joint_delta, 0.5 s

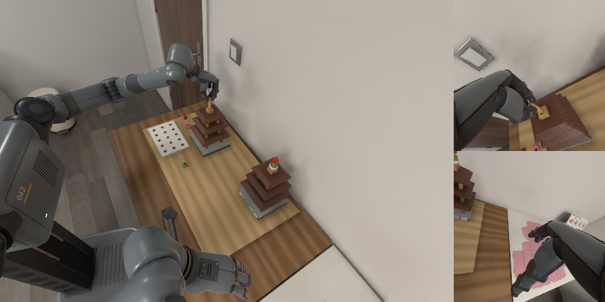R joints 63 96 -43 102 -100 76 -138, 562 -341 1095, 0 -1 -100, 96 -30 0, 96, tips 17 -13 122, 29 106 123, 6 107 125, -18 107 121. L joints 55 55 -26 96 44 -97 54, 671 312 1087, 1 -3 -100, -92 -40 0, 4, tips 17 -35 124, 24 -58 124, 6 -53 123, -13 -41 61. Torso joints 604. Base. Camera 530 -440 1664, 19 61 -77, 97 -24 5

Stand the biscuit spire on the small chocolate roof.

R500500500500500499500500 L483500500508494510504496t501497499i500502500m500500500r500500501 B500500500
